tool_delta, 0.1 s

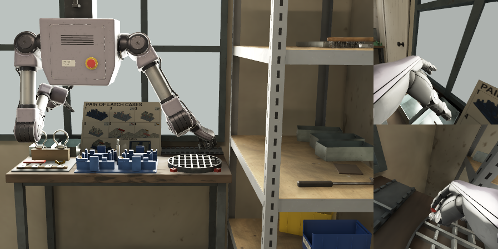R 104 521 2217, 3 93 37, 100 -5 5, 11, tips 15 34 125, 22 60 126, 5 59 125, -11 41 65, -27 38 59. L -626 333 2283, 23 61 76, 87 22 -44, 96, tips 15 12 123, 26 -105 124, 5 -106 125, -16 -106 122, -40 -102 103. Base. Camera 589, 0 18 98, 100 -1 0

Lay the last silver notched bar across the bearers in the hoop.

R550494518500484500499t500500500i500500500m500500500r500500500l500500500 L500500500500500500500 B500500500
